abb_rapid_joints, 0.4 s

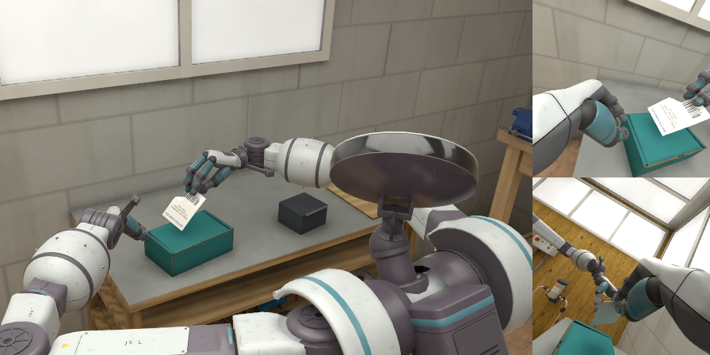R joints 117 29 -85 65 -6 62 89, 847 54 1029, -11 78 -61, -9 61 79, 0, tips 21 50 152, 30 63 154, 6 62 153. L joints 116 65 -85 105 76 -32 71, 826 225 947, 13 -70 -70, -99 -16 -1, 11, tips 22 -42 153, 30 -74 154, 6 -74 154. Torso joints 327. Base. Camera -423 693 1784, 73 -51 -45, -55 -83 5
T_ROB_R: MoveAbsJ [117.4,29.4,-85.3,65.3,-6.0,62.3,89.2], vmax, fine, tool0;
T_ROB_R: g_MoveTo 0.0;
T_ROB_R: Set_thumb [20.9,49.8,151.9];
T_ROB_R: Set_index [29.8,62.8,154.1];
T_ROB_R: Set_middle [5.7,61.6,153.3];
T_ROB_L: MoveAbsJ [115.6,65.4,-85.0,105.5,76.2,-32.3,70.5], vmax, fine, tool0;
T_ROB_L: g_MoveTo 10.9;
T_ROB_L: Set_thumb [21.7,-42.2,153.0];
T_ROB_L: Set_index [29.9,-73.6,154.4];
T_ROB_L: Set_middle [5.8,-73.5,154.3];
Set_torso [326.9];
Set_base [0.0,0.0,0.0];

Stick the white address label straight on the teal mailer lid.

T_ROB_R: MoveAbsJ [117.5,27.4,-85.3,62.5,-6.2,64.7,89.1], vmax, fine, tool0;
T_ROB_R: Set_thumb [24.3,60.6,148.5];
T_ROB_R: Set_index [28.8,52.8,150.1];
T_ROB_R: Set_middle [5.9,60.4,152.6];
T_ROB_L: MoveAbsJ [115.5,65.5,-85.0,105.3,76.5,-32.1,70.2], vmax, fine, tool0;
T_ROB_L: g_MoveTo 11.2;
T_ROB_L: Set_thumb [21.4,-41.6,153.2];
T_ROB_L: Set_index [29.8,-73.8,154.5];
T_ROB_L: Set_middle [5.8,-73.7,154.4];
